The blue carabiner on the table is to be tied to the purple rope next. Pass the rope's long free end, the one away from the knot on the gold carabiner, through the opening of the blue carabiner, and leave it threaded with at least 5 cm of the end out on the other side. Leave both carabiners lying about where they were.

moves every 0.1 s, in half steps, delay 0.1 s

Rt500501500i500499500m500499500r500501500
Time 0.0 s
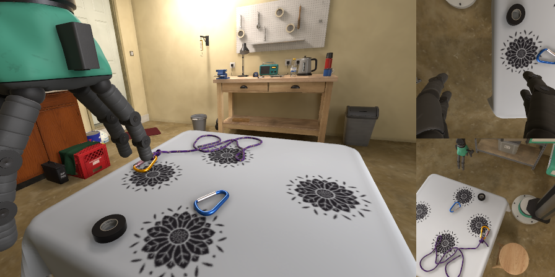C520 R465525296500600500542500591126t518426647i518574647m482574647r482426647e440464298

R500500508t500509500i500491500m500491500r500509500
R503500522500496500500t500512500i500488500m500488500r500512500
R506500544500492500500t500511500i500489500m500489500r500511500
R510500570500490500500t500507499i500490499m500490499r500510499
R513500589500488500500t500506500i500489500m500489500r500511500
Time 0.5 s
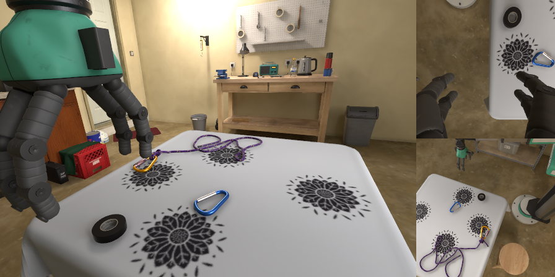C520 R467525306500600500538500593103t518440647i518559647m482559647r482441647e442464306

R516500599500486500500t500505500i500489500m500489500r500511500
R516500603500484500500t500506500i500488500m500488500r500512500
R514500603500484500500t500507500i500489500m500489500r500511500
R514500603502484500500t500508500i500489500m500489500r500511500
R516500603502484500500t500509500i500488500m500488500r500512500
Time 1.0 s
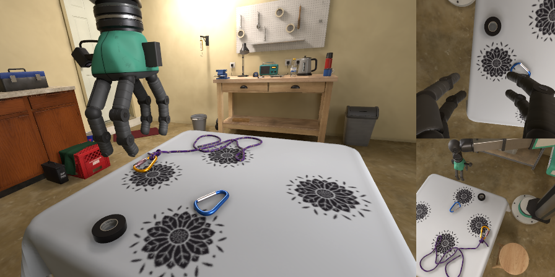C520 R471525337500600500522500597072t518452647i518540647m482540647r482460647e446464331

R516500605502486500500t500509500i500488500m500488500r500512500
R514500605500486500500t500509500i500488500m500488500r500512500
R514500603500484500500t500511500i500488500m500488500r500512500
R516500603502484500500t500512500i500487500m500487500r500513500
R516500603502486500500t500512500i500494500m500494500r500506500
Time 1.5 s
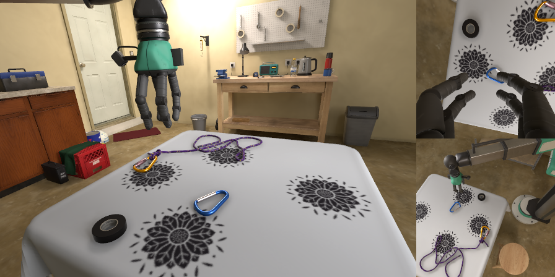C520 R475525363500600500509500600041t518467647i518524647m482524647r482476647e451464356

R516500603500484500500t500512500i500494500m500494500r500506500
R514500603500484500500t500506499i500498499m500498499r500502499
R514500603502484500500t500508497i500484495m500484495r500516495
R516500603502484500500t500504500i500499500m500499500r500501500
R516500603500486500500
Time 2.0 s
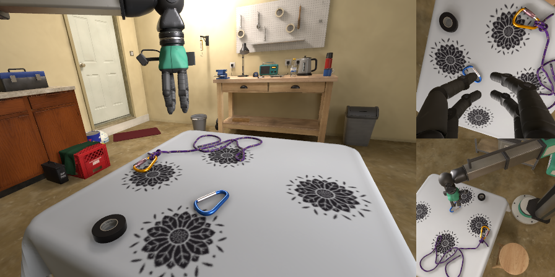C520 R479525392500600500494500600015t518481645i518512645m482512645r482488645e456464382

R516500603500486500500t500501501
R514500605502484500500
R516500603502484500500t500501500
R516500603500484500500
R514500603500486500500
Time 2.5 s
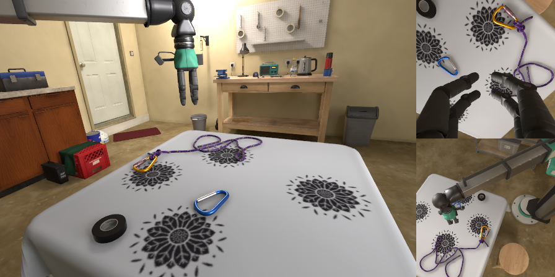C520 R483525421500600500480500598020t518482646i518518647m482518647r482482647e461464409

R514500603500486500500
R516500603502484500500
R516500605502484500500
R516500603500484500500
R514500603500484500500
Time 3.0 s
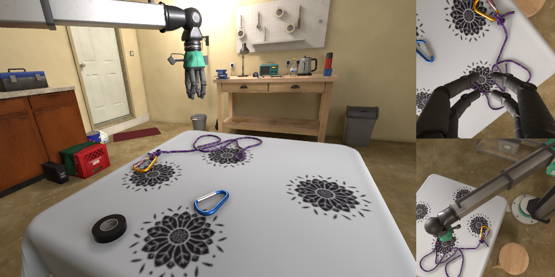C520 R487525450500600500465500594020t518482646i518518647m482518647r482482647e466464436

R514500599500486500500
R513500591502486500500
R510500572502490500500
R507500548500494500500
R503500524500496498500
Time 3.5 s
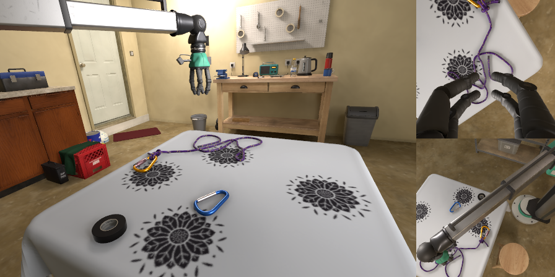C520 R490525471500600500456500590020t518482646i518518647m482518647r482482647e470464457

hold
R500500500
R500500500
hold
R498500502
R494500506
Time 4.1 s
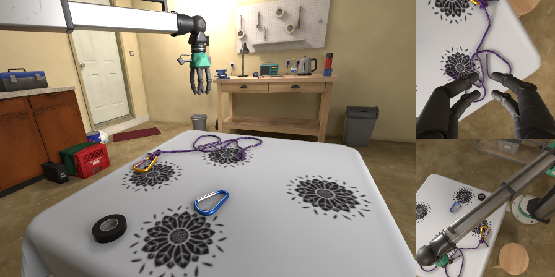C520 R490525472500600500455500589020t518482646i518518647m482518647r482482647e470464457

R492500506
hold
hold
hold
R500504500
R500512500e502512500
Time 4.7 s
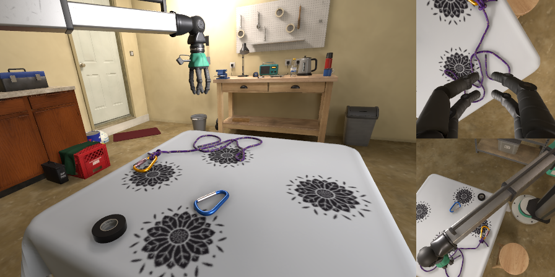C520 R489525473500600500455500589020t518482646i518518647m482518647r482482647e469464458

R500522500e502522500
R500534500e502532500
R500544500e502540500
R500552500e502544500
R500558500e502544500
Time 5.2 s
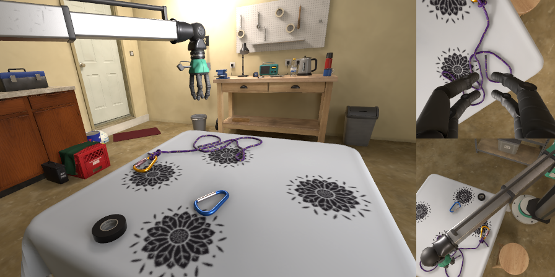C520 R489533473500600500455500589020t518482646i518518647m482518647r482482647e469473458

R500558500e502544500
R500556500e502544500
R500558500e502544500
R500556500e502542500
R500556500e502542500
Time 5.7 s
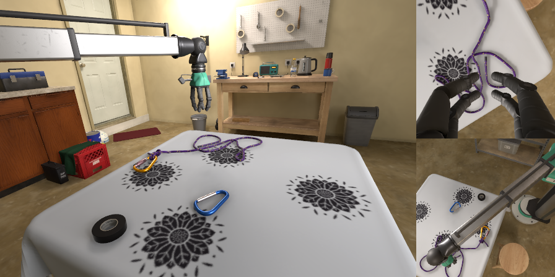C520 R489546473500600500455500589020t518482646i518518647m482518647r482482647e469486458

R500558500e502544500
R500556500e502542500
R500556500e502544500
R500556500e502544500
R500556500e502542500
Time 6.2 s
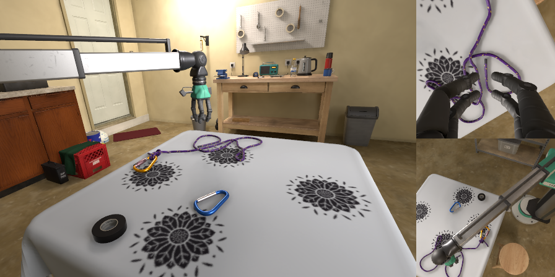C520 R489558473500600500455500589020t518482646i518518647m482518647r482482647e469498458

R500556500e502542500
R500556500e502544500
R500550500e502544500
R500542500e502542500
R500528502e502528500
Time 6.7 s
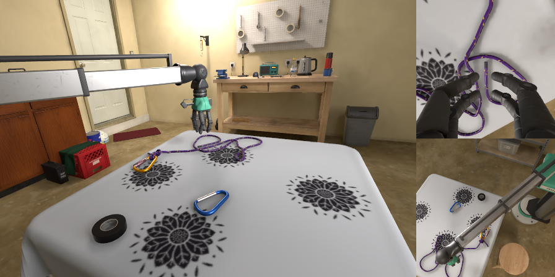C520 R489571473500600500455500589020t518482646i518518647m482518647r482482647e469511458

hold
hold
hold
hold
hold
R500510500e502510500
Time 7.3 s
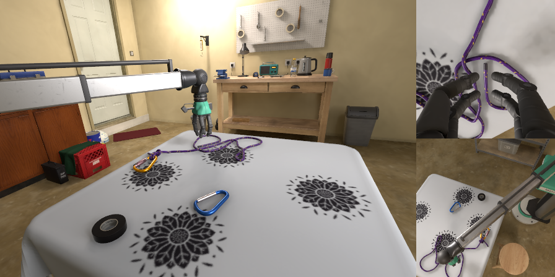C520 R489573473500600500455500589020t518482646i518518647m482518647r482482647e469512458

R500526500e502526500
R500542500e502538500
R500548500e502544500
R500548500e502544500
R500540500e502540500
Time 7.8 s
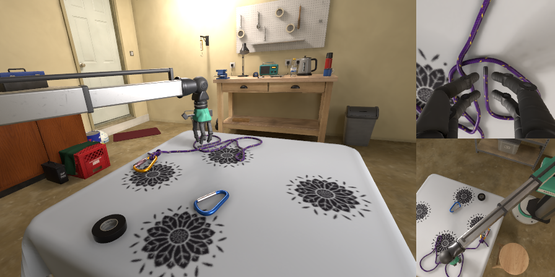C520 R489585473500600500455500589020t518482646i518518647m482518647r482482647e469522458

R500524500e502524500
R500506500
hold
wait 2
Rt500504500i500496500m500495500r500505500
hold
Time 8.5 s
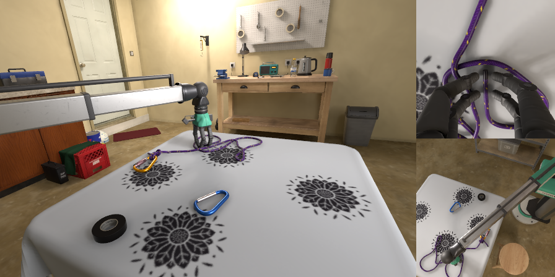C520 R489586473500600500455500589018t518483646i518517646m482517647r482483647e469525458

Rt500504500i500495500m500495500r500505500
Rt500504500i500495500m500495500r500506500
Rt500504500i500495500m500495500
Rt500504501i500495500m500494500r500506500
R500500502500500502500t500504501i500495500m500494500r500501500
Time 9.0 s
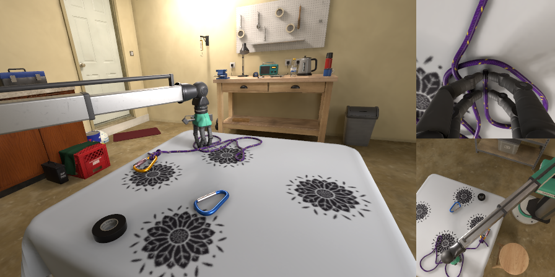C520 R489586473501600500455500589007t518489647i518512647m482511647r482487647e469525458

Rt500506499i500494499m500494499r500501499
Rt500507499i500493499m500493499
R500502500t500503499i500497499m500493499
Rm500493499
Rt500505498i500494498m500495498r500504499
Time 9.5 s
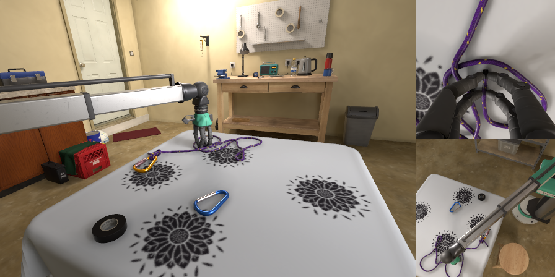C520 R489586473500600500455500589006t518490648i518511648m482507648r482485647e469525458

Rt500509496i500489495m500491495r500510496
Rt500512495i500484493m500486493r500515494
Rt500513494i500482492m500484492r500516493
hold
hold
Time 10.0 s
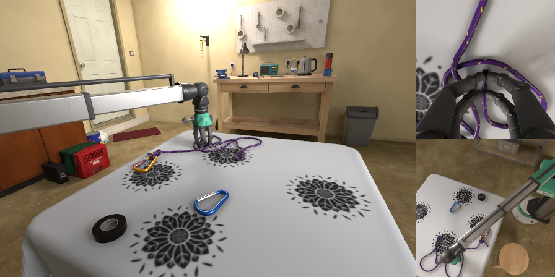C520 R489586473500600500455500589004t518490648i518511648m482507647r482486647e469525458

Rr500515494
hold
R500492500e498490500
R500474500e498474500
R500458500e500460500
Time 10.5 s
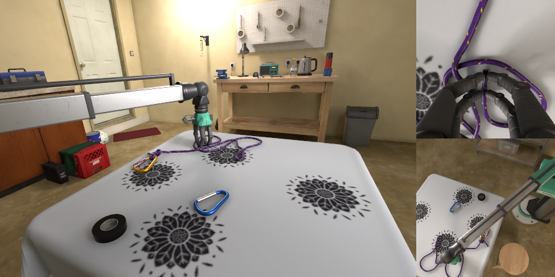C520 R489584473500600500455500589004t518490648i518511648m482507647r482486647e469522458

R500454500e500456500
R500460500e500460500
R500472500e500472500
hold
hold
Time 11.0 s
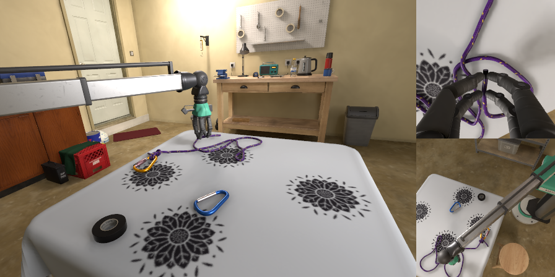C520 R489575473500600500455500589004t518490648i518511648m482507647r482486647e469513458

hold
hold
hold
R505500488
R510498471
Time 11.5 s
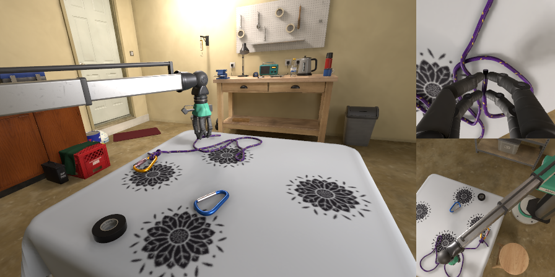C520 R490575471500600500455500589004t518490648i518511648m482507647r482486647e470514457

R517498445
R524500423500498500500
R529502406
R530500400500498500500
R532500396500498500500
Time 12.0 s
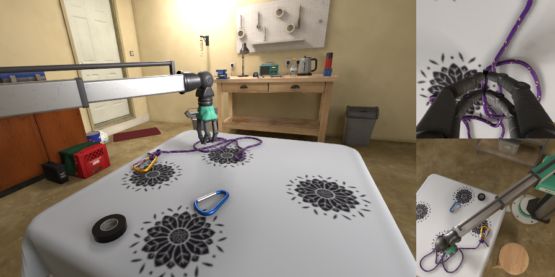C520 R496575451500600500454500589004t518490648i518511648m482507647r482486647e475514437

R534500398500498500500
R532500398500496500500
R532500398
R532500396498498498500
R532500398498498498500
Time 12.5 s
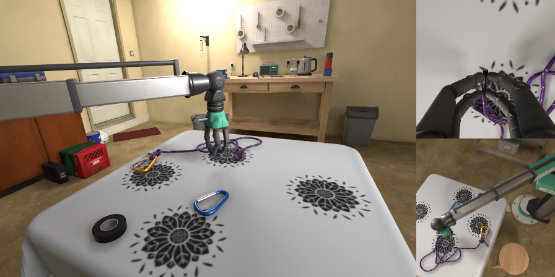C520 R506575420500600500451500587004t518490648i518511648m482507647r482486647e483514411

R532500398500498500500
R534500398500498500500
R532500398498498500500
R532500398498496500500
R532500396
